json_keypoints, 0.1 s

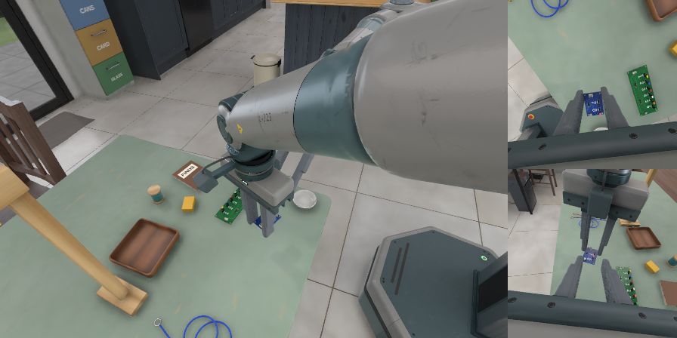R 564 346 139, 5 79 -61, 100 -7 0, 36. L 569 432 86, -1 -3 -100, 97 -23 -1, 34. Camera 403 679 544, 40 -58 -71, -85 -53 -5
{"right": {"points": [557.4, 250.6, 212.5, 535.9, 347.4, 139.3, 592.1, 343.7, 139.5]}, "left": {"points": [570.8, 434.8, 206.0, 595.2, 425.3, 85.9, 542.9, 437.8, 86.3]}}

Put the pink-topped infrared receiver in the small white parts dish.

{"right": {"points": [543.9, 270.9, 196.1, 537.9, 376.2, 132.4, 593.0, 364.2, 132.3]}, "left": {"points": [570.6, 434.4, 206.6, 590.6, 425.8, 86.6, 548.1, 436.0, 86.7]}}
